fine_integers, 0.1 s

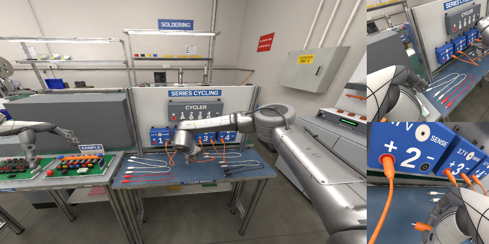R 674 -92 826, 2 5 -100, 70 -72 -3, 0, tips 18 40 121, 19 62 122, 7 47 72, -11 43 64. L 513 401 1059, -12 -32 -94, -94 34 1, 104, tips 9 10 133, 25 -112 135, 6 -113 135, -11 -113 131. Base. Camera 147 -5 1340, 90 -7 -44, -8 -100 0
67370,-9166,82571,-28703,-11663,-568,0,1803,3976,12063,1946,6232,12247,714,4711,7237,-1068,4347,6419,51251,40066,105940,16313,-23224,2811,10370,875,1001,13306,2488,-11243,13486,649,-11261,13530,-1133,-11327,13128,0,0,0

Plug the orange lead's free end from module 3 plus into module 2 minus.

65382,-9184,84591,-30039,-9862,-1343,0,2054,6752,10698,2489,3529,10384,714,4710,7022,-1068,4447,6118,51266,40068,105943,16317,-23227,2815,10370,875,1001,13306,2488,-11244,13485,649,-11261,13530,-1133,-11328,13128,0,-1,0
